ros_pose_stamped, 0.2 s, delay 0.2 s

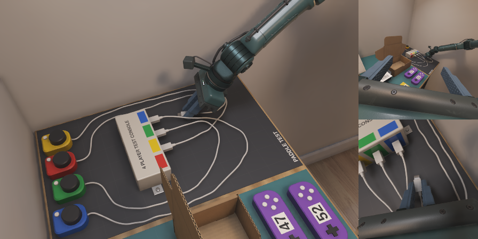R 412 -643 16, 47 -30 -83, -53 -85 1, 16. L 384 71 353, 25 -96 -12, -97 -25 1, 110. Base. Camera 794 -154 711, -38 -53 -76, -79 62 -4
right_pose: {position: {x: 0.4121, y: -0.6426, z: 0.0164}, orientation: {x: 0.919, y: -0.265, z: 0.280, w: 0.085}}
right_gripper: {position: 0.0157}
left_pose: {position: {x: 0.3841, y: 0.0708, z: 0.3531}, orientation: {x: 0.594, y: -0.454, z: 0.522, w: 0.411}}
left_gripper: {position: 0.1100}
base: {forward: 0.0000, left: 0.0000, turn_left: 0.000}

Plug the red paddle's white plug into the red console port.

right_pose: {position: {x: 0.4292, y: -0.6243, z: 0.0505}, orientation: {x: 0.924, y: -0.246, z: 0.282, w: 0.079}}
right_gripper: {position: 0.0000}
